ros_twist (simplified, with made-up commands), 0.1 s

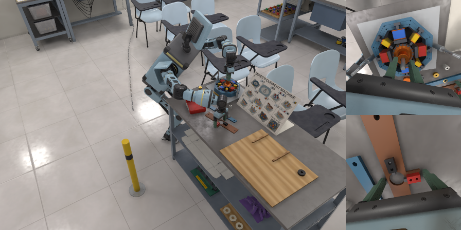R 619 -461 13, 0 0 -100, -37 -93 0, 99. L 552 -45 129, 1 -1 -100, 54 -84 1, 30. Base. Camera 956 -1867 1395, -34 66 -67, 91 42 -4

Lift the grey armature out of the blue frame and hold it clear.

right_twist: {linear: {x: 0.002, y: 0.001, z: 0.048}, angular: {x: 0.00, y: 0.00, z: 0.00}}
right_gripper: {position: 0.099}
left_twist: {linear: {x: 0.001, y: 0.009, z: -0.014}, angular: {x: 0.00, y: 0.00, z: 0.00}}
left_gripper: {position: 0.030}
cmd_vel: {linear: {x: 0.000, y: 0.000}, angular: {z: 0.00}}
